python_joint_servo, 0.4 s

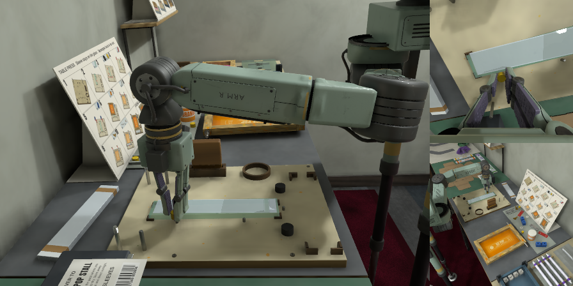R joints -81 100 83 90 80 97 94, 676 313 55, 0 0 -100, -97 26 0, 16. Torso joints 586. Base. Camera 529 888 454, 9 -90 -42, -100 -7 -7
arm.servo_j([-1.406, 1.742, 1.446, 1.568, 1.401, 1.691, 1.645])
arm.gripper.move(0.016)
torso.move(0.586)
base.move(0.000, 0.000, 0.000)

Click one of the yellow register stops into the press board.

arm.servo_j([-1.409, 1.734, 1.454, 1.575, 1.406, 1.686, 1.645])
arm.gripper.move(0.031)
